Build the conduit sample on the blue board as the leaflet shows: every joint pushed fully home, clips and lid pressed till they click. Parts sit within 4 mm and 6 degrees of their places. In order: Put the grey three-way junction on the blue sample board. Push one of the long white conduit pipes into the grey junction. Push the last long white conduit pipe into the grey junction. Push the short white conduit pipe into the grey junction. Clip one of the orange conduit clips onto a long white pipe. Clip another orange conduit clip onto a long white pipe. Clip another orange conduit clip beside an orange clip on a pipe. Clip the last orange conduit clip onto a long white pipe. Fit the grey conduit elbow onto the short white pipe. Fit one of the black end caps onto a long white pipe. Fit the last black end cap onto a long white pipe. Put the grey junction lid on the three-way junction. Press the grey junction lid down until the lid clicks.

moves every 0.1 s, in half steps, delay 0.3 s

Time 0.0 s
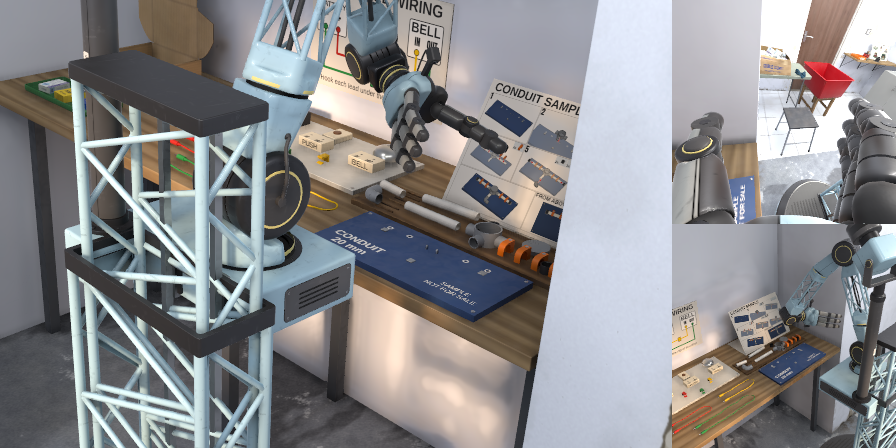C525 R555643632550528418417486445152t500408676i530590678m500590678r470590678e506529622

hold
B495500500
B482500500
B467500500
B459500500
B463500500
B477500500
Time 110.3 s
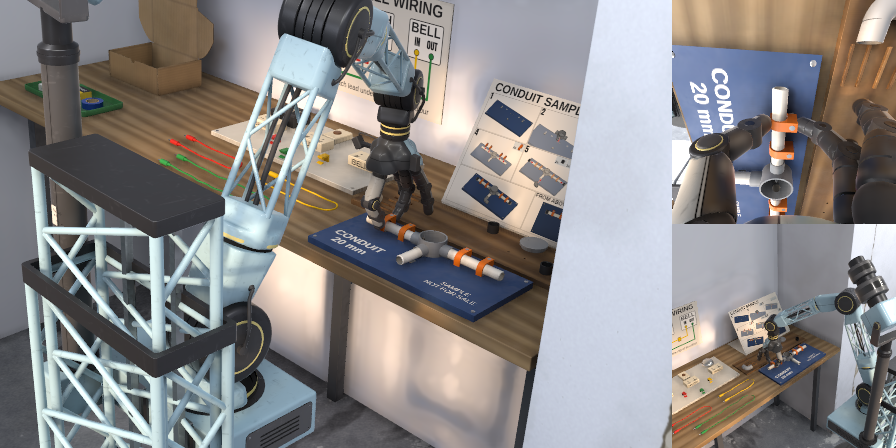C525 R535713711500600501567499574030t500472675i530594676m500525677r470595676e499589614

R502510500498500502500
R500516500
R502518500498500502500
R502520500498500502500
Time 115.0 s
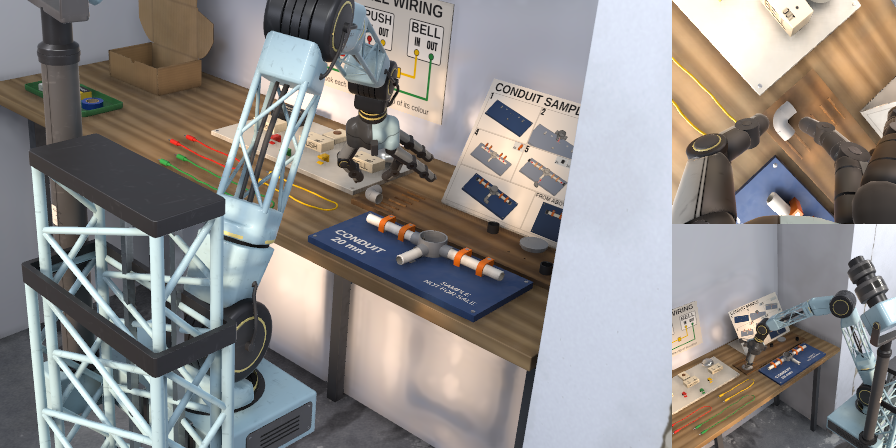C525 R527706749506591541600491504038t500468676i530625657m500530678r470625657e493590621

R502538502502504496500
R502534500
R500526500
R500518498
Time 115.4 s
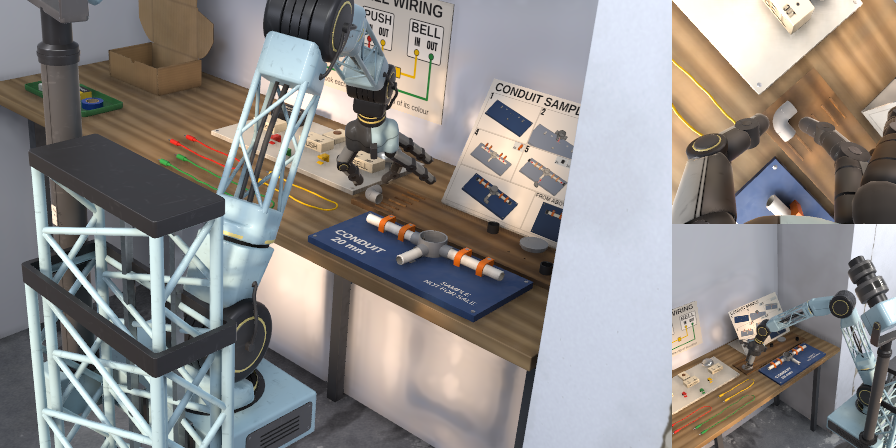C525 R527707749507591541599490504038t500468676i530625657m500530678r470625657e493590622

R500510498
hold
hold
Rt500502500m500498500
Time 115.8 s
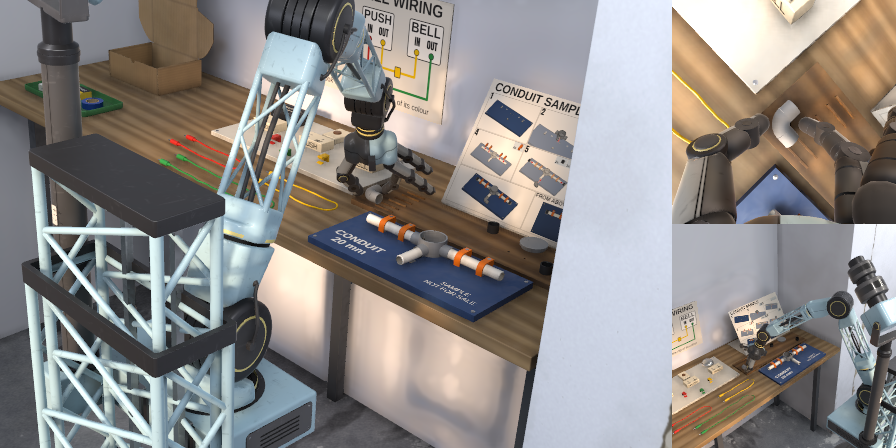C525 R527714749509591541599489502038t500468676i530625657m500530678r470625657e493591625

Rt500505500m500494500
Rt500508500m500491500
Rt500511500m500489500
Rt500502500i500499501m500496499r500499501
Rt500505498i500495504m500492497r500495504
Rt500508497i500493506m500487495r500493506
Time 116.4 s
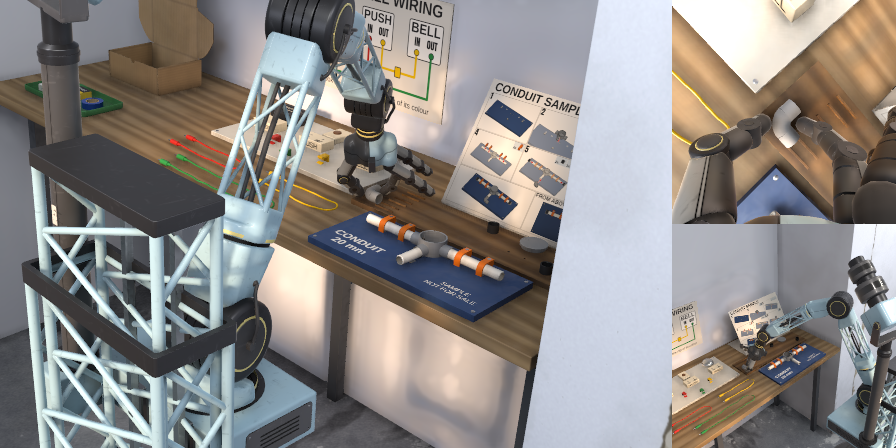C525 R527715749509591541599489502029t500472676i530625657m500525678r470625657e493591625

Rt500509497i500492506m500487495r500492506
Ri500492506m500489496r500492506
Rt500505499i500492506m500494498r500492506
Rt500503499i500492505m500495499r500492505
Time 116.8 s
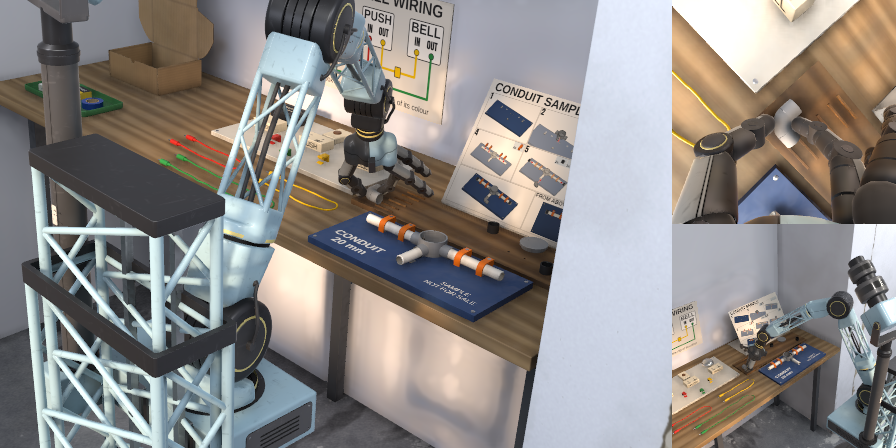C525 R527715749509591541599489502020t500477675i530621660m500520677r470620660e493591625

Ri500492505r500492505
Ri500492505r500492505
R500498500i500494504r500494504
R500492500
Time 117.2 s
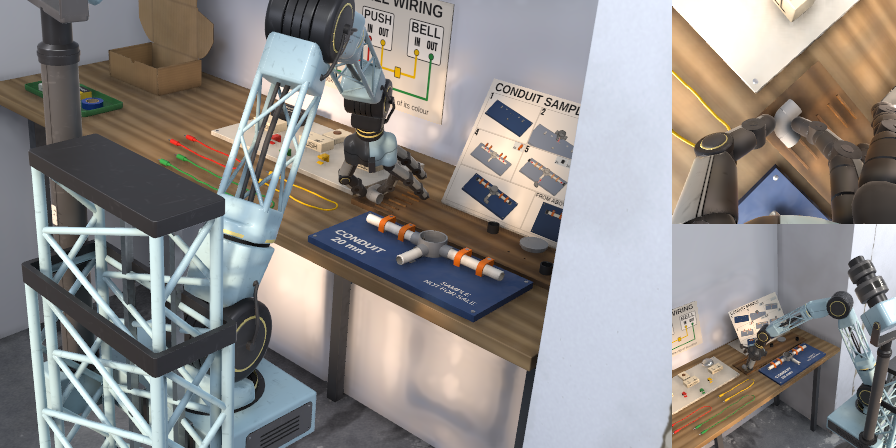C525 R527715749509591541599489502020t500477676i530611668m500520678r470611668e493591625

R500482498
R500460496
R500442488
R503448454498500498500
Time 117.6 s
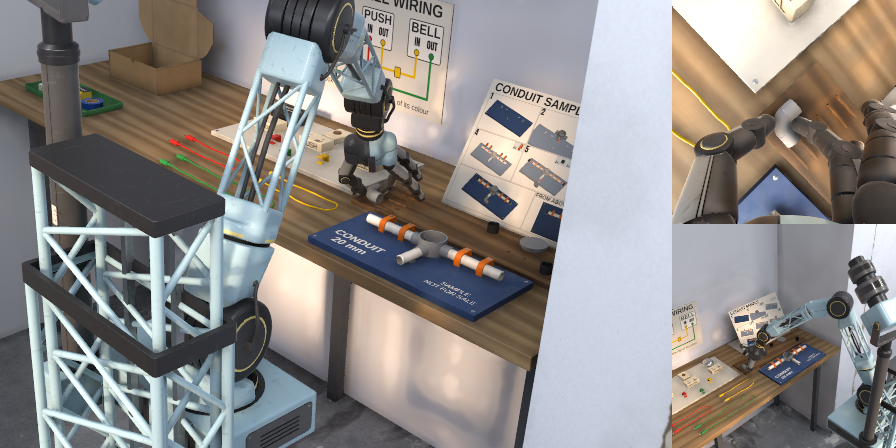C525 R527714749509591541599489502020t500477676i530603673m500520678r470603673e493591625

R506468418496500494500
R508482396496500492500
R508488392494502492500t500505499i500499500m500493498r500499500
R508490390494502494500t500506498i500497501m500491497r500497501
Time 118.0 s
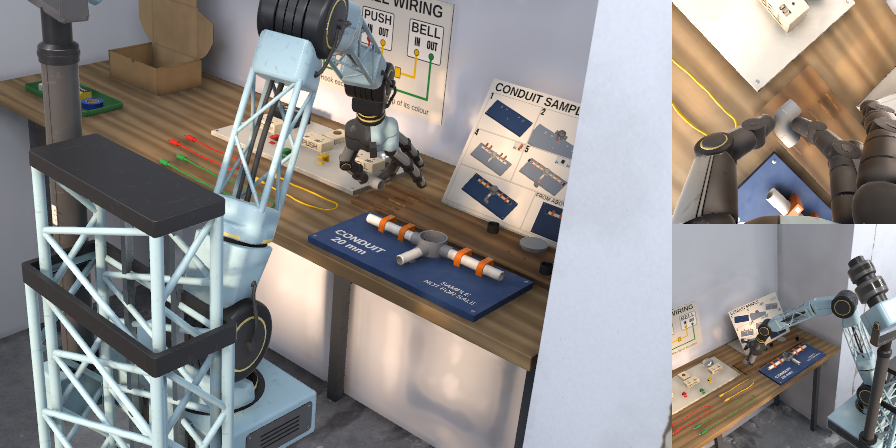C525 R528705745510591541599488502020t500477676i530602673m500520678r470602673e490587618

R508492390494500494500t500507498i500496502m500490496r500496502
R510492390496500494500i500495502m500489496r500496502
R510496390t500508497i500496502m500487495r500496502
R508502390498500502500t500509497
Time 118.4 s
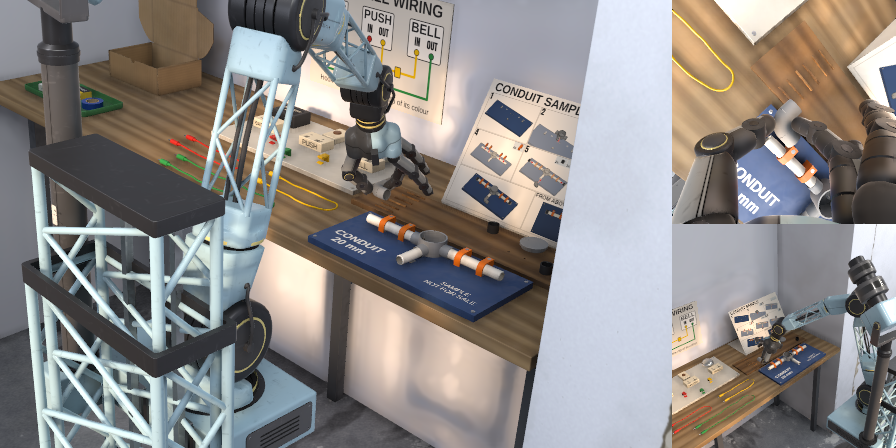C525 R530702723515591539598483502020t500477676i530601673m500520678r470600674e480581602

R508506390500498506500i500498501m500486495r500498501
R510508390502498506500t500509497
R510508390502496508500
R510510390502496508500
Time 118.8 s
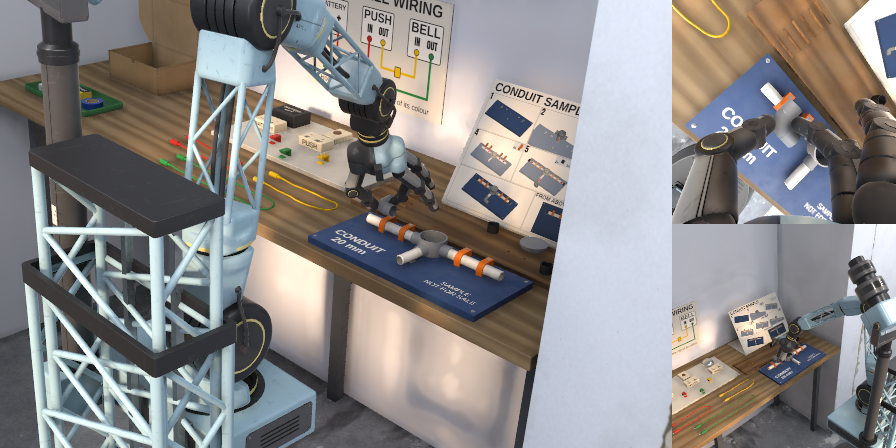C525 R532701702518591538598480502019t500477675i530596675m500519678r470597675e470578587

R512512394504498508500
R508522410502498506500
R507534434500498504500
R505546464
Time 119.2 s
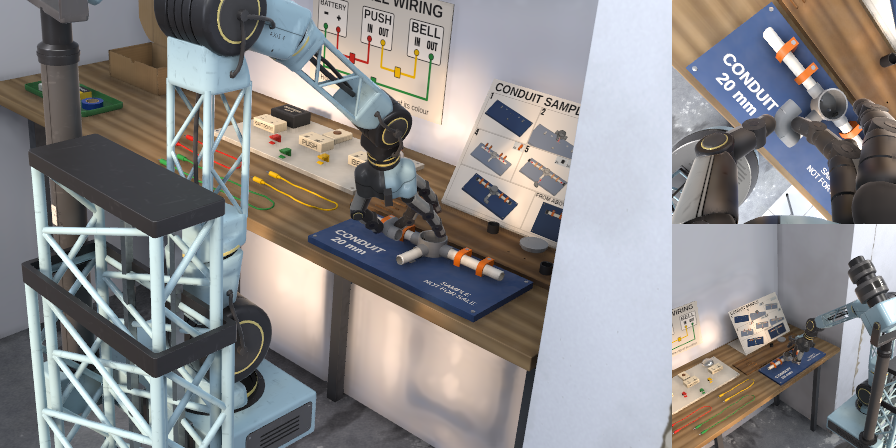C525 R534703676512591540599485504019t500478675i530595676m500519678r470595676e460577575

R502546486t500508498m500488496r500499500
R500530498t500505499m500493498
Rt500504499i500502499m500494498r500503499
Ri500505498r500505498
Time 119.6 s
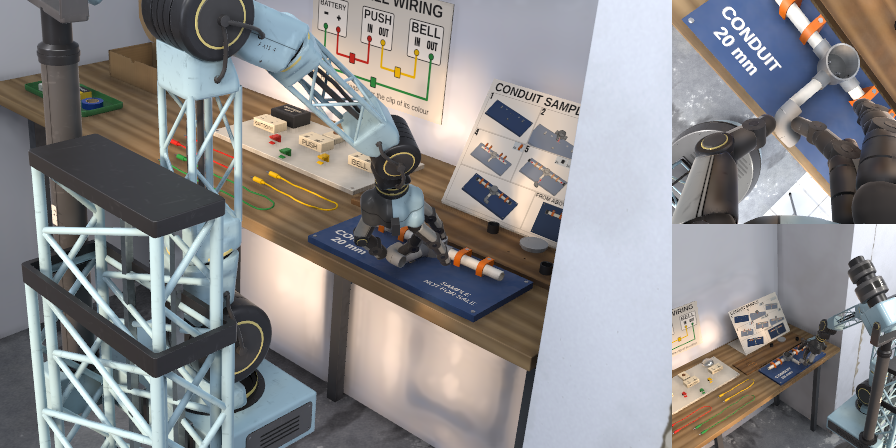C525 R535708662509590542599488505019t500478675i530595676m500519678r470595676e458577572

Ri500506497r500506497
hold
hold
R500502502500502502500
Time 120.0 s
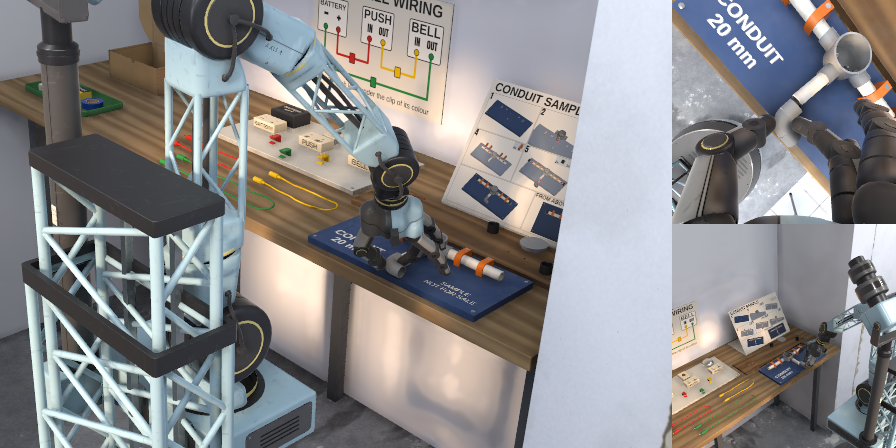C525 R535713661509590542599488505019t500477676i530596676m500520678r470596676e460577573

R498504504i500502499r500502499
R498506504498502502500
R498508504496502502500
R500506504498502502500
